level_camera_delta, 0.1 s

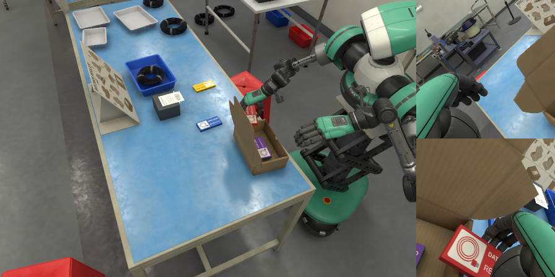R 209 931 941, 1 100 0, -100 1 -5, 49, tips 15 13 125, 21 78 125, 4 78 125, -12 78 122, -27 74 109. L 345 705 603, -26 96 9, 97 26 3, 83, tips 15 3 124, 21 -96 126, 4 -96 125, -13 -96 122, -28 -97 106. Base. Camera 1794, 1 76 65, 100 -1 0

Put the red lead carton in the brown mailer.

R526502447499487500485t501518498i501490499m500494499r500497499l500500500 L500500500500500500501t500499500i500500500m500500500r500500500l500500500 B500500500
